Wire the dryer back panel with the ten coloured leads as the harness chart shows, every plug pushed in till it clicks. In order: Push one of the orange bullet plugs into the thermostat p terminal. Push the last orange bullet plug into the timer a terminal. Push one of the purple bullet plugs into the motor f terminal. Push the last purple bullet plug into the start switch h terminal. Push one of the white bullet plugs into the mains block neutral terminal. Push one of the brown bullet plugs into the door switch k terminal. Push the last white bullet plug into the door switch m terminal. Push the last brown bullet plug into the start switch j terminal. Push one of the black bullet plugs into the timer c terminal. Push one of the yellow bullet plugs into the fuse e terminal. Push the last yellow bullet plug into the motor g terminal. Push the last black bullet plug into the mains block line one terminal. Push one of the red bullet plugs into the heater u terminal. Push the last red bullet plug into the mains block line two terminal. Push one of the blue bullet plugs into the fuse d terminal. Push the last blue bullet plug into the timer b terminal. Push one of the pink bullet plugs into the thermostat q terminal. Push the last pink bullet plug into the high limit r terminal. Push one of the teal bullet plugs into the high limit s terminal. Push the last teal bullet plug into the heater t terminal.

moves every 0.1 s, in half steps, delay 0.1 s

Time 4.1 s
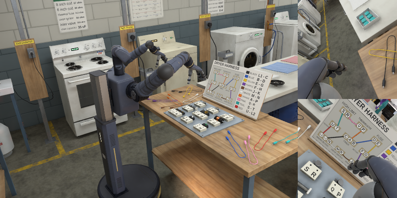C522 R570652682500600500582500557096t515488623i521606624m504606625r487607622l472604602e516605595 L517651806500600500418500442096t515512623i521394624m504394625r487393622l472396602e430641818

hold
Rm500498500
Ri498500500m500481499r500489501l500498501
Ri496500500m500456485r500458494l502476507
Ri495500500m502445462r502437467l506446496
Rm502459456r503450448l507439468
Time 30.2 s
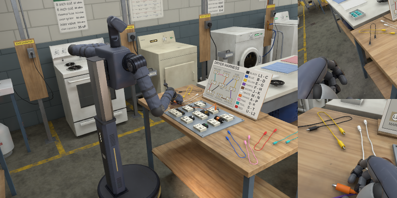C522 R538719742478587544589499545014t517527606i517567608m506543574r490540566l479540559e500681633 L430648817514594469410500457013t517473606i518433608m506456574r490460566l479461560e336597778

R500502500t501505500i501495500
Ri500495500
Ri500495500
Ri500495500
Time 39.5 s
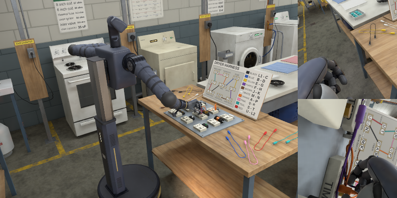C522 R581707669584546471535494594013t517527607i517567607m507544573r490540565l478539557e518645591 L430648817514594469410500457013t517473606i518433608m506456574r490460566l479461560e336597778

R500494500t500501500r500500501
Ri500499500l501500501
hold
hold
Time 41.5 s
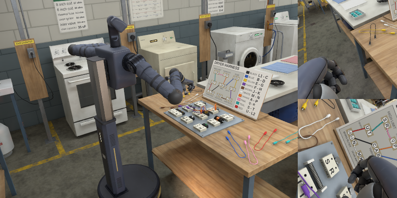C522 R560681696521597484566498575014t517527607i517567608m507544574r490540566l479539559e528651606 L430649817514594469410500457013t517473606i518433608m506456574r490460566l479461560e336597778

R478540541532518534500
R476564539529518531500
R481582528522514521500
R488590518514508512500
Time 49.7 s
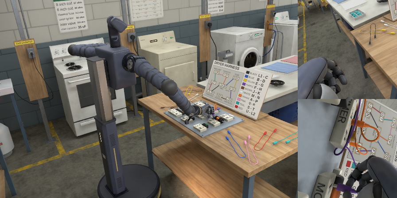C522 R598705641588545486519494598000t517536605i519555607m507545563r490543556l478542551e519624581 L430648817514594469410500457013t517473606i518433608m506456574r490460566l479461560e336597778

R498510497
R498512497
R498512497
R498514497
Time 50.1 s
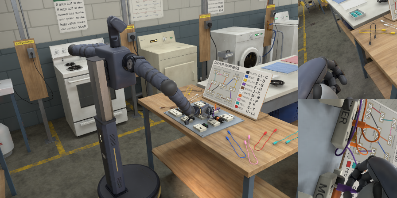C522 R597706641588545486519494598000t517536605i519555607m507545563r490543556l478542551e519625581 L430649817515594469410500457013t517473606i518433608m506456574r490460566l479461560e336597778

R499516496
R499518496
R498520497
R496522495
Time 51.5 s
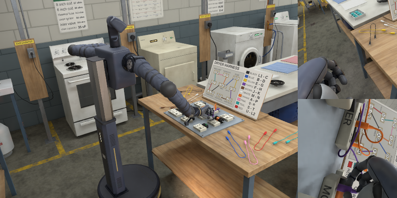C522 R597707641588545486519493598001t516535605i519557608m507545563r490543556l478542551e518626581 L430649817515594469410500457013t517473606i518433608m506456574r490460566l479461560e336597778

R500498500t500496500i499503499
R500496500t500492500i498509499m500499503r500499502l500499502
R500494500t501491501i498510499m500499506r500496503l501497503
R500494500t501496501i499506500m500498507r500499505l500498505
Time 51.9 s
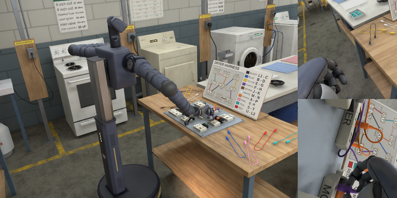C522 R597707641588545486519494598010t516528605i518563607m507544565r490542557l478541552e519625581 L430648817514594469410500457013t517473606i518433608m506456574r490460566l479461560e336597778

Rt501500501m500500506r500499503l500499503
Rm500500505r500501505l500500502
Rl501500502
hold
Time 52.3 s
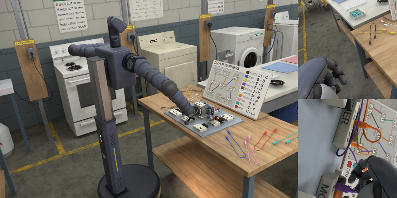C522 R597706641588545486519494598014t517527606i517567607m507544573r490541562l478539556e519625581 L430648817514594469410500457013t517473606i518433608m506456574r490460566l479461560e336597778

R497496500r500500502l500500502
R488478501m499500501l500500502
R479454505
R468428518503504510500r500499501
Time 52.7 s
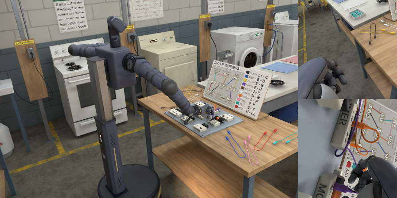C522 R595703642588545486519494598013t517527606i517567607m506543574r490541565l478539559e520619580 L430648817514594469410500457013t517473606i518433608m506456574r490460566l479461560e336597778

R462412530505508524500
R468416541506512535500
R478434548508516541500
R490454551510516535500
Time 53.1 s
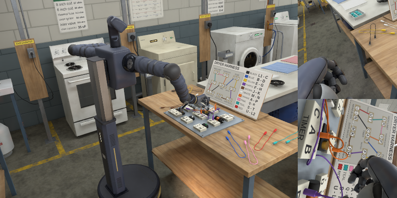C522 R588686648576562482527495596013t517527606i517567607m506543574r490540566l479539559e525596583 L430649817514594469410500457013t517473606i518433608m506456574r490460566l479461560e336597778

R500472552509516526500
R505480551508518521500e493570487
R507482547507520517500e471632477
R508486546505518514500e466670495
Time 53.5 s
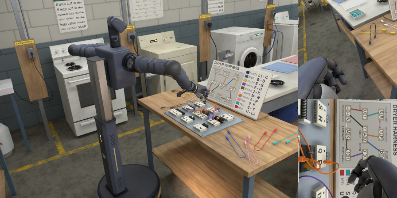C522 R587680660560577477541495591013t517527606i517567607m506543574r490540566l479539559e523610581 L430648817514594469410500457013t517473606i518433608m506456574r490460566l479461560e336597778

R510494547504514512500e482658526
R510496552504514509500e500628547
R512496551503514508500e509600557
R516492567505520511500
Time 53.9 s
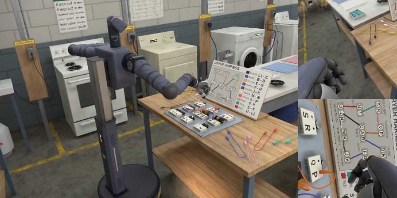C522 R589679670550582473552496585013t517527606i517567607m506543574r490540566l479539559e522639590 L430649817514594469410500457013t517473606i518433608m506456574r490460566l479461560e336597778

R524490591511532515500
R512490585515528521500e533578617
R489492550523516528500e509540560
R465502493528502532500e482504478
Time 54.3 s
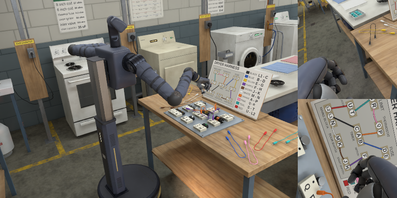C522 R592677685536589472566497575013t517527606i517567607m506543574r490540566l479539559e528653609 L430649817514594469410500457013t517473606i518433608m506456574r490460566l479461560e336597778

R446510443529486533500e456470411
R441514424529480533500e444454392
R443516435529482536500e446456411
R451518463528490539500
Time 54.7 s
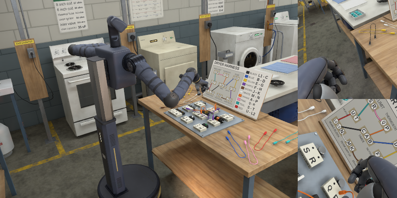C522 R579680677509599496561498579013t517527606i517567607m506543574r490540566l479539559e517648592 L430648816515594469410500457013t517473606i518433608m506456574r490460566l479461560e336597778

R465518493529500541500
R473524514529508541500
R477532526528512539500
R479550530525514534500
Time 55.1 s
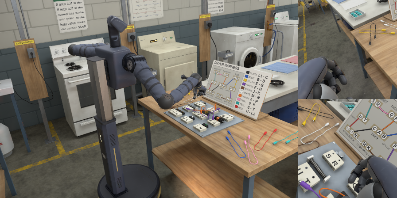C522 R570684677480596518562499578013t517527606i517567607m506543574r490540566l479539559e512652592 L430649817514594469410500457013t517473606i518433608m506456574r490460566l479461560e336597778

R482570526523512528500
R484574519517510520500
R488562511511506512500
R494540505506504505500
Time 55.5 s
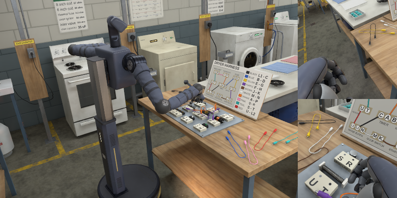C522 R566698683464587534568500573013t517527606i517567607m506543574r490540566l479539559e507661597 L430648817514594469410500457013t517473606i518433608m506456574r490460566l479461560e336597778

hold
R500502500500500500500
R500500500
hold
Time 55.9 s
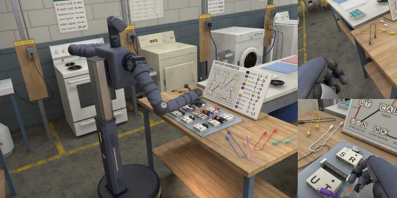C522 R565702683463586536569500572013t517527606i517567607m506543574r490540566l479539559e506662598 L430648817514594469410500457013t517473606i518433608m506456574r490460566l479461560e336597778

R490510510
R473526524497500500500
R465542530
R469552525499500498500
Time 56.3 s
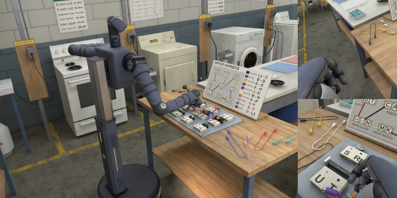C522 R561707688463586535569500572013t517527606i517567607m506543574r490540566l479539559e504664599 L430648817514594469410500457013t517473606i518433608m506456574r490460566l479461560e336597778

R480542517499500498500
hold
hold
R500500500t501501500i500500501
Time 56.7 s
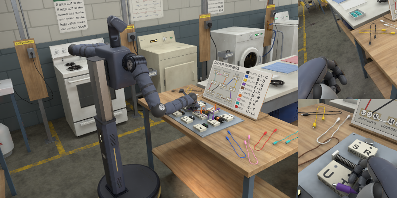C522 R558712690464587534569500572013t517527606i517567607m506543574r490540566l479539559e502666601 L430648817514594469410500457013t517473606i518433608m506456574r490460566l479461560e336597778

Rt501505500i501496501
hold
Ri500495500
Ri500495500
Rt500501500i500495500
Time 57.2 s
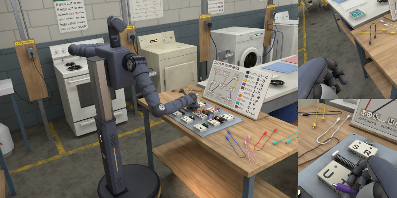C522 R558712690464587534569500572007t518532606i518563608m506543574r490540566l479539559e502666601 L430649817514594469410500457013t517473606i518433608m506456574r490460566l479461560e336597778

Rt500502500i501495500
Rt500503500i501495500
Rt500503500i501495500
Rt500500499i500498499
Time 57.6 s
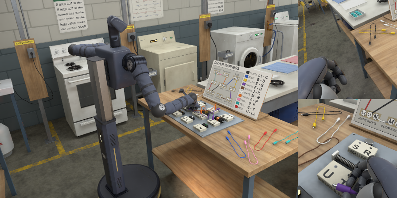C522 R558712690464587534569500572002t518534607i519558608m506543574r490540566l479539559e502666601 L430649817514594469410500457013t517473606i518433608m506456574r490460566l479461560e336597778

Rt500504498i500495497m500500498r500500499l500500499
Rt501507496i501492495m501500497r500500497l501500497
Rm501500497
Rt500504498i501496498m500500497r500500497l501501497
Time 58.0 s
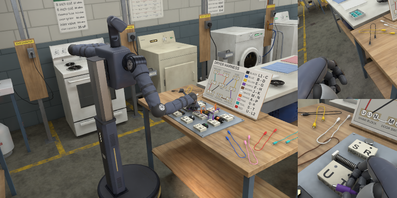C522 R558712690464587534569500572000t518534606i519556608m506543572r490540564l479539557e502666601 L430649817514594469410500457013t517473606i518433608m506456574r490460566l479461560e336597778

Rm500500497r500500497l501500498
Rm500500497r500500497l500500498
Rm500500497r500500497l500500498
Rm500500497
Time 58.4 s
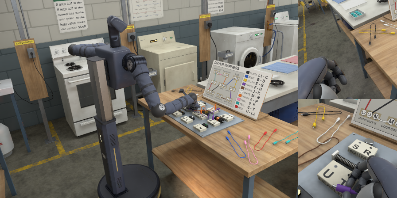C522 R558712690464587534569500572001t518534606i519556608m507543568r490540561l479539554e502666601 L430648817514594469410500457013t517473606i518433608m506456574r490460566l479461560e336597778

R500486500499500498500t501507497i501493496r499501498l500501499
R499462498496500495500t501510495i502490494m500501498l500501499
R502434486489500488500i502489494m500501498r500501498l500501499
R506414464480498480500t501512495i502488494m500501498r500501498l500501499
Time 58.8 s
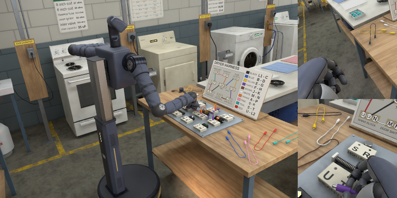C522 R558707689466588532569500572001t518535606i520556608m507544565r490541558l478540553e503663598 L430649817514594469410500457013t517473606i518433608m506456574r490460566l479461560e336597778

R511408443475498472500t502514493i502487492l500501499e514444448
R512414432469498468500t502516491i503485490m500500499r500501499l500501499e507440445
R513428426468498466500t502518489i504483488r500501499e501440450
R514442423467498465500t503520488i505481487
